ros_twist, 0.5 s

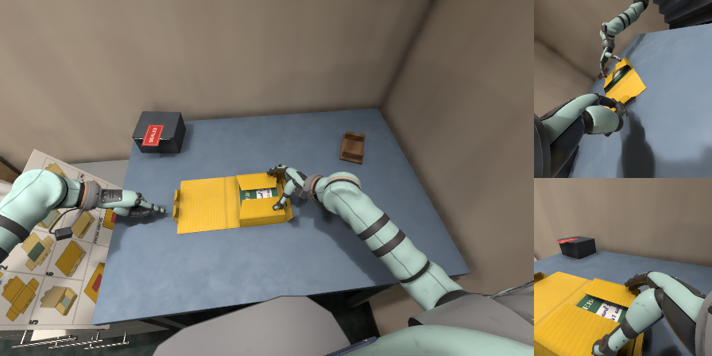R 446 -156 821, 13 67 -73, 98 -17 1, 81, tips 14 -14 101, 17 94 101, 4 94 102. L 477 180 803, 1 -18 -98, -4 98 -18, 0, tips 28 -66 79, 24 -89 104, 5 -34 54. Base. Head -17 50. Camera 112 -22 1391, 54 -19 -82, -29 -96 3

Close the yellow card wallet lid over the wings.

right_twist: {linear: {x: 0.000, y: 0.000, z: 0.000}, angular: {x: 0.00, y: 0.00, z: 0.00}}
right_gripper: {position: 0.081}
right_thumb: {thumb_x: 0.001, thumb_y: -0.003, thumb_z: 0.000}
right_index: {index_x: 0.000, index_y: 0.002, index_z: 0.000}
right_middle: {middle_x: 0.000, middle_y: 0.000, middle_z: 0.000}
left_twist: {linear: {x: 0.007, y: -0.016, z: -0.057}, angular: {x: -0.39, y: -0.02, z: 0.01}}
left_gripper: {position: 0.000}
left_thumb: {thumb_x: -0.002, thumb_y: 0.000, thumb_z: 0.000}
left_index: {index_x: 0.000, index_y: 0.000, index_z: 0.000}
left_middle: {middle_x: 0.000, middle_y: 0.000, middle_z: 0.000}
cmd_vel: {linear: {x: 0.000, y: 0.000}, angular: {z: 0.000}}
head: {pan: 0.00, tilt: 0.00}
